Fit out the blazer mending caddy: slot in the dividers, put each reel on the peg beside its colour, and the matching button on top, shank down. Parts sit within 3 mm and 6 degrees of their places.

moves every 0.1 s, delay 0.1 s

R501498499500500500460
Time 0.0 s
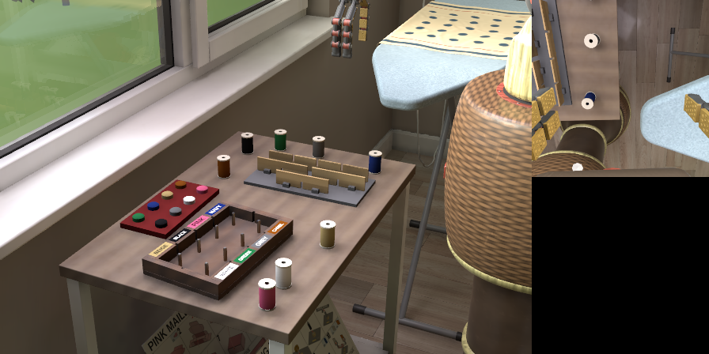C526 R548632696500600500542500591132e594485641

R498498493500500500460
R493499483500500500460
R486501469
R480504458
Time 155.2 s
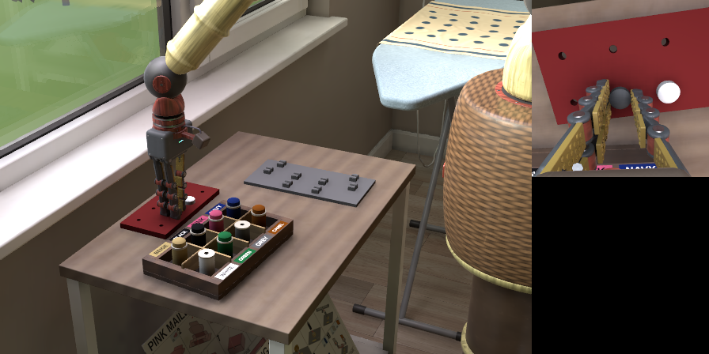C526 R451688610500600500551500586023e528547604

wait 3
R501499500
hold
hold
R502488500
R503476498
R511464491
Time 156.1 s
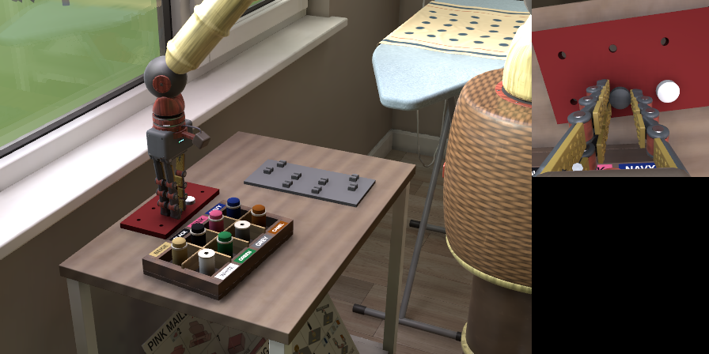C526 R451686610500600500551500586023e529543604

R522461482
R531466474
R537475468
R541485464
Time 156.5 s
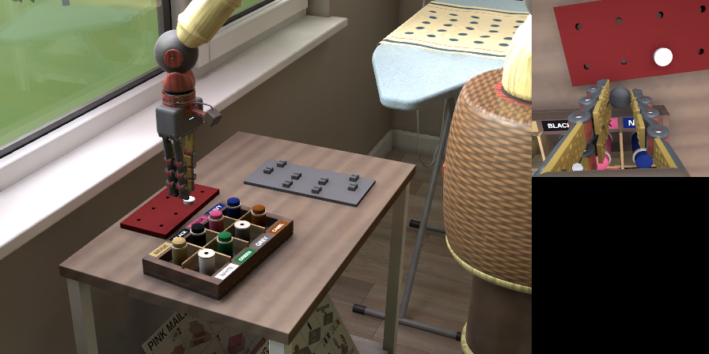C526 R461672601499600501551500586023e538526598

R541490464
R541495464
R540498465
R533501471
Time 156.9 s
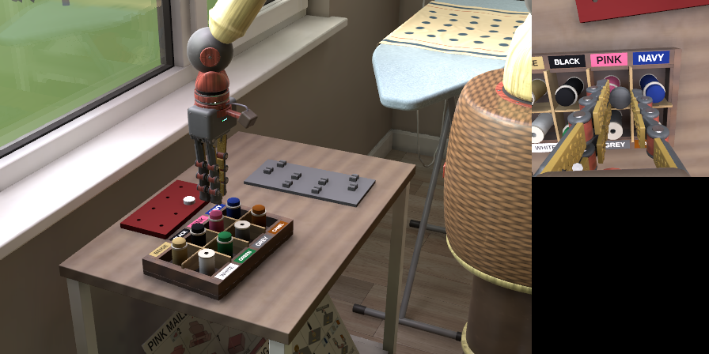C526 R478669585499600501551500586023e546517589

R525504480
R514507490
R506508496499500500500
hold
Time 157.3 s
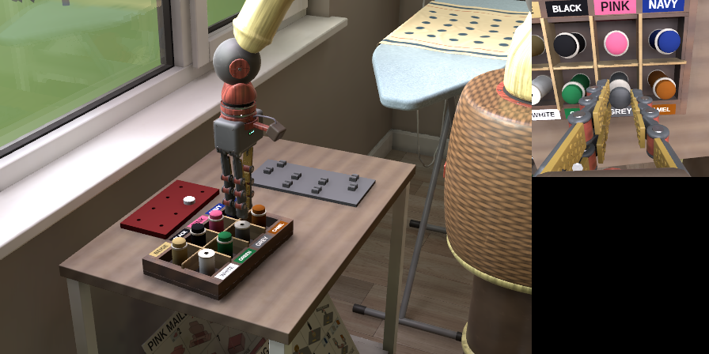C526 R487671577500600500551500586023e547517586

hold
hold
hold
R501500501
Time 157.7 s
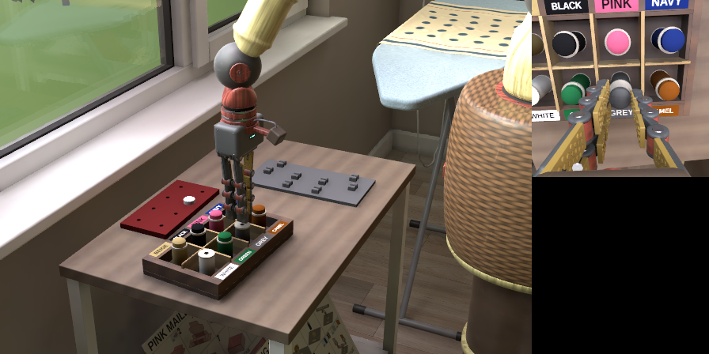C526 R487672577500600500551500586023e547517586

R501503501
R501506501
R501507501
R501506500
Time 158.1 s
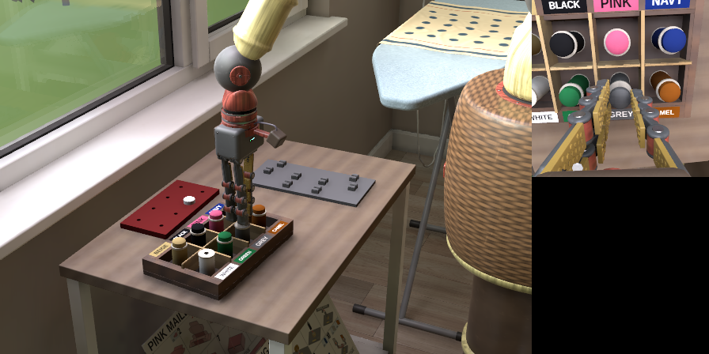C526 R487675577500600500551500586023e546519586

R502504500
hold
Re492503500
hold
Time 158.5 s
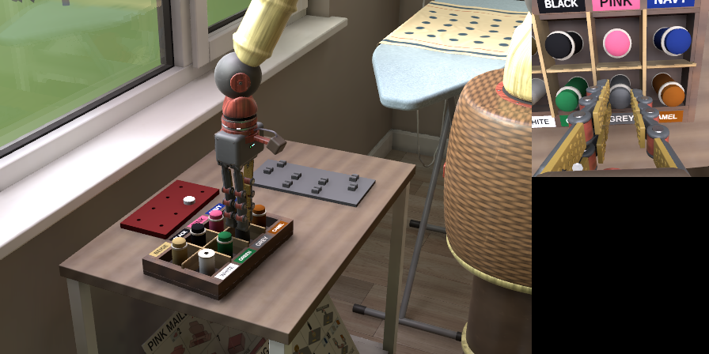C526 R487676577500600500551500586023e545519585

R501499501
R500499500500500500514
R501498500
hold
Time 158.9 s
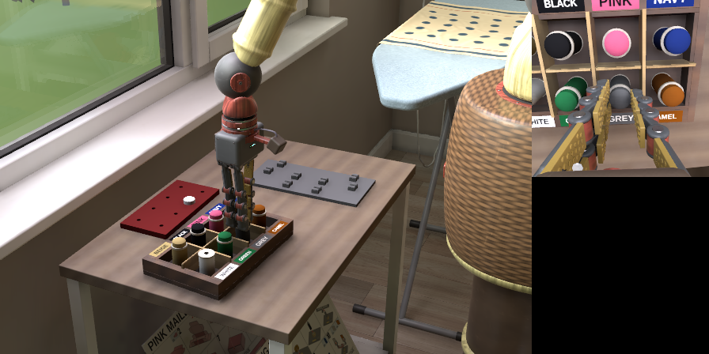C526 R487677577500600500551500586023e545520585

hold
hold
hold
hold
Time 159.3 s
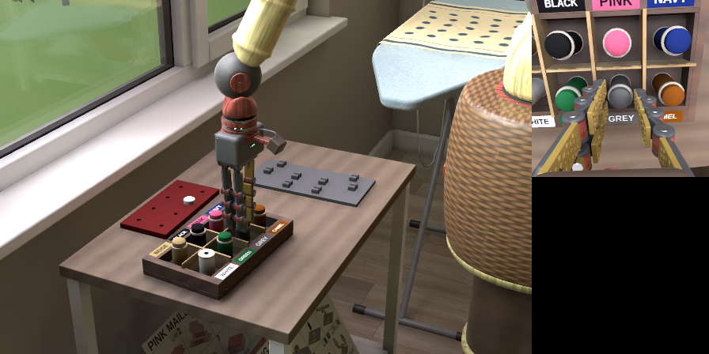C526 R487677577500600500551500586037e545519585

hold
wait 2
R501490501
R500483502
R495484509
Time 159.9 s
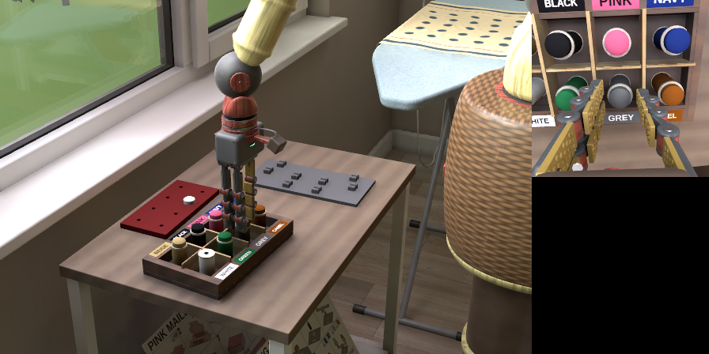C526 R487673577500600500551500586037e546517586

R490491518
R481495530
R474498540
R472499544
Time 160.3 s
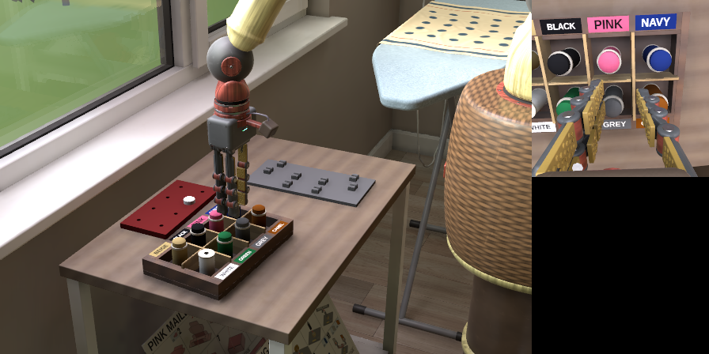C526 R480671587500600500551500586037e543519593

R472499545
R471499545
R472501545
R473507543
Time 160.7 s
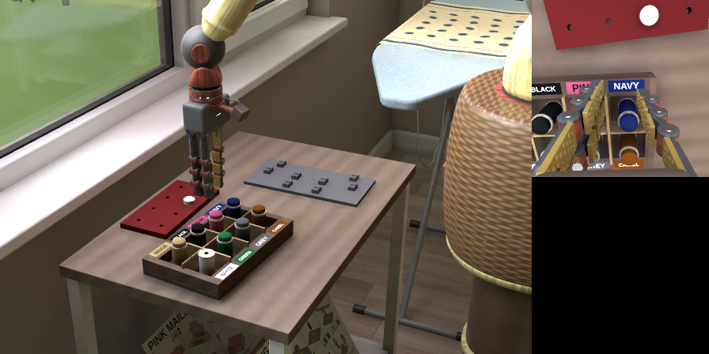C526 R467672606500600499551500586037e538526604

R476514539
R483519528
R490520516
R496515506
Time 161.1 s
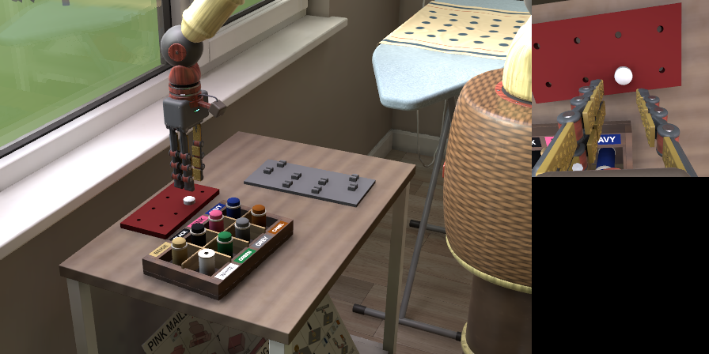C526 R458679621501600499551500586037e532537611

R500509502
R502503501
hold
hold
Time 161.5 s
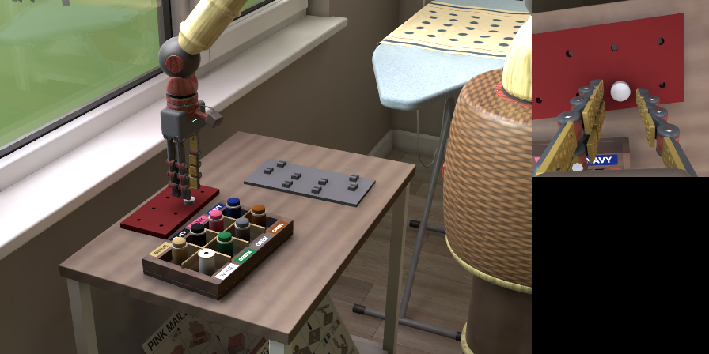C526 R457683622500600500551500586037e531539612

R501498500
R501499500
R501503500
R501507500
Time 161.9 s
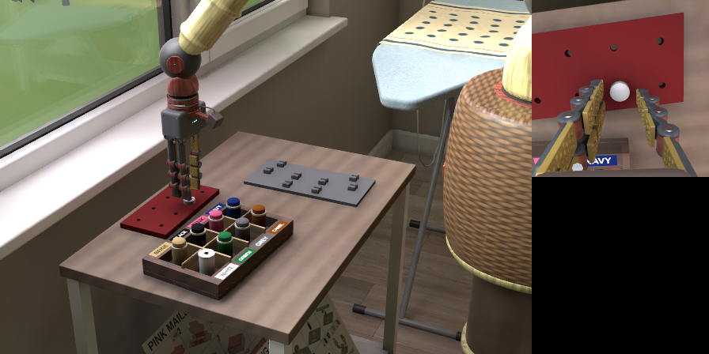C526 R457684622500600500551500586037e531540612

R501509500
R501507500500500500479
R501506500
R501504500
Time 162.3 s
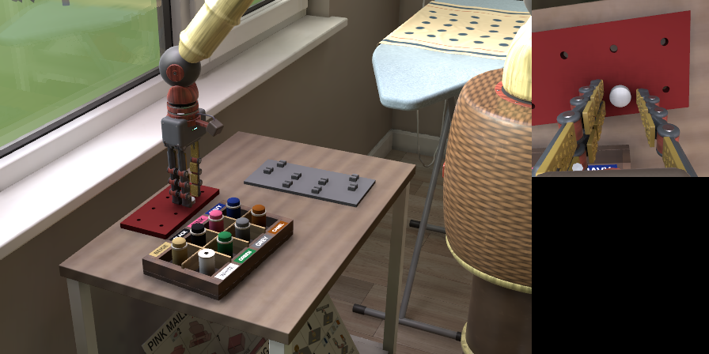C526 R457688622501600500551500586037e530543612

hold
hold
hold
hold
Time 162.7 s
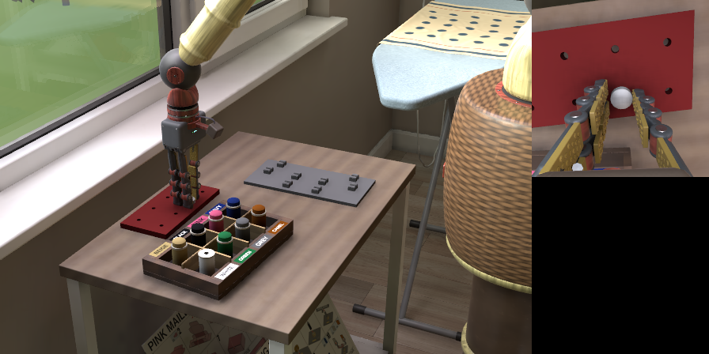C526 R457688622500600500551500586024e530544612

hold
hold
R502488500
R502476498
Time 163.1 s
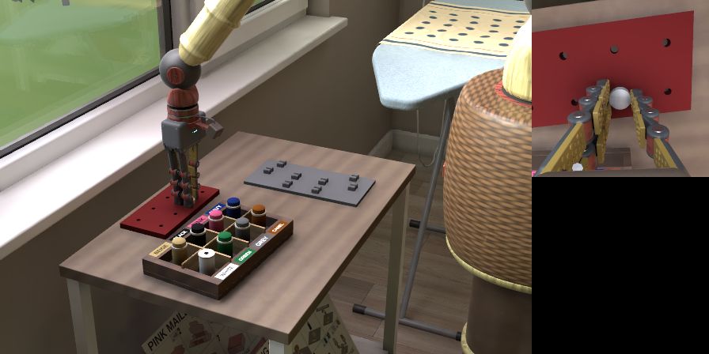C526 R457687622500600500551500586023e530543612

R503464487
R507461474
R509466461
R511476453
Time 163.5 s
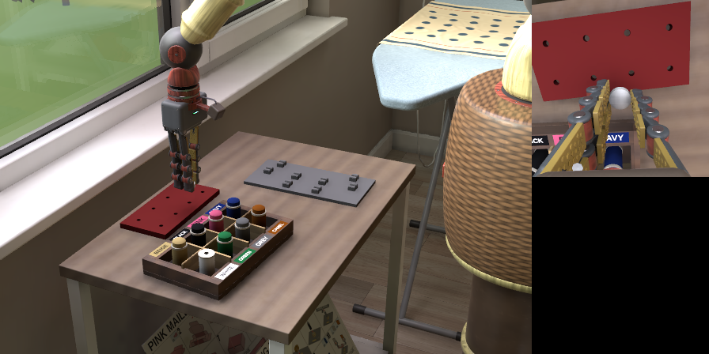C526 R459673612500600500551500586023e535530605

R512486449
R512491448
R512494447
R513496447
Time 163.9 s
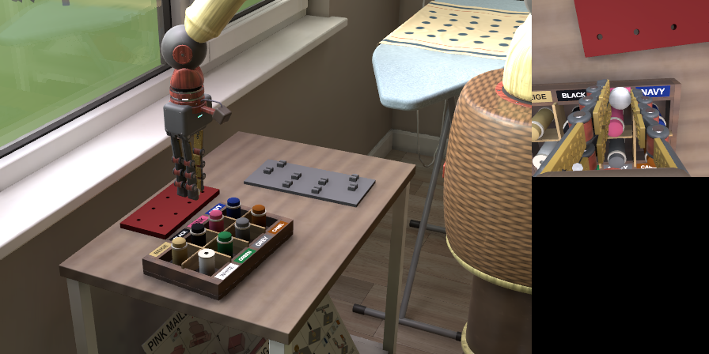C526 R464669589500600501551499586023e538525592

R512497447
R512498447
R512498448
R512499450
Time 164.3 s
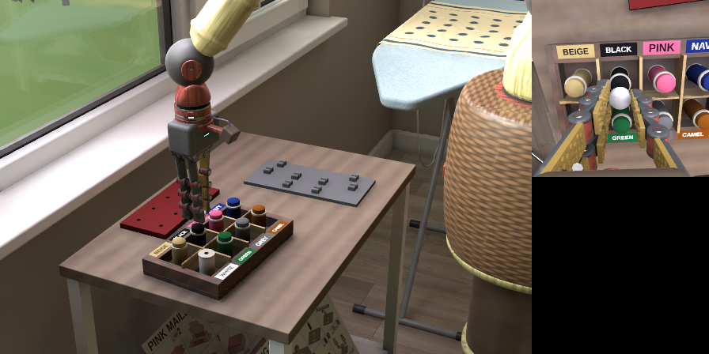C526 R469669565500600501551499586023e541523579

R510501459
R508505471
R505507485
R502506495
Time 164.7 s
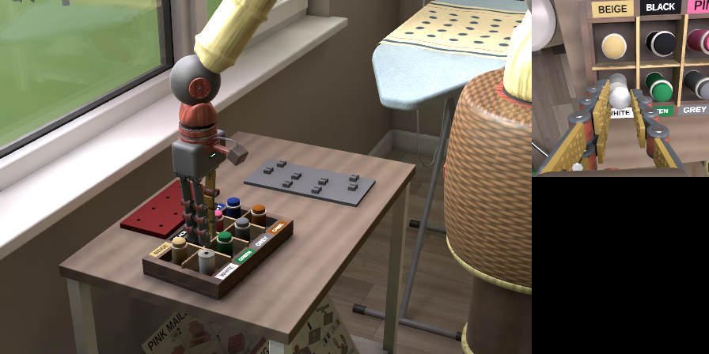C526 R472671551500600500551499586023e542525572

R501503500
hold
hold
hold
